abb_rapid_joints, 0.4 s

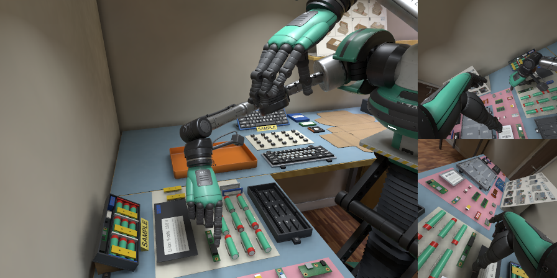R joints 72 22 -61 53 91 -68 -57, 626 -91 94, 2 -1 -100, 24 97 0, 72, tips 15 -12 123, 15 106 124, 6 44 74, -10 40 66, -21 39 60. L joints 97 13 -56 91 53 -110 60, 519 -9 408, 0 0 -100, -100 0 0, 96, tips 15 12 123, 21 -106 124, 4 -106 125, -13 -107 122, -28 -104 102. Torso joints 261. Base. Camera 833 347 531, -39 -82 -41, -90 44 -3
T_ROB_R: MoveAbsJ [72.4,22.4,-61.5,53.0,90.7,-67.9,-57.1], vmax, fine, tool0;
T_ROB_R: g_MoveTo 71.9;
T_ROB_R: Set_thumb [15.1,-12.3,123.0];
T_ROB_R: Set_index [15.5,105.5,123.8];
T_ROB_R: Set_middle [6.1,43.7,74.3];
T_ROB_R: Set_ring [-10.0,40.0,66.0];
T_ROB_R: Set_little [-21.0,38.6,60.0];
T_ROB_L: MoveAbsJ [96.8,13.4,-55.9,91.0,52.5,-110.4,59.7], vmax, fine, tool0;
T_ROB_L: g_MoveTo 96.0;
T_ROB_L: Set_thumb [15.0,12.0,123.1];
T_ROB_L: Set_index [21.1,-105.7,124.2];
T_ROB_L: Set_middle [4.0,-106.2,125.3];
T_ROB_L: Set_ring [-12.6,-106.9,121.5];
T_ROB_L: Set_little [-28.1,-104.4,102.2];
Set_torso [261.0];
Set_base [0.0,0.0,0.0];

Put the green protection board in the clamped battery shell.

T_ROB_R: MoveAbsJ [72.5,21.7,-61.0,52.0,91.5,-68.9,-57.8], vmax, fine, tool0;
T_ROB_R: g_MoveTo 71.4;
T_ROB_R: Set_thumb [14.9,-12.0,123.1];
T_ROB_R: Set_index [15.4,105.6,124.0];
T_ROB_R: Set_middle [6.1,43.5,74.8];
T_ROB_R: Set_ring [-10.4,39.9,66.2];
T_ROB_R: Set_little [-21.1,38.9,59.8];
Set_base [0.1,-0.1,0.0];
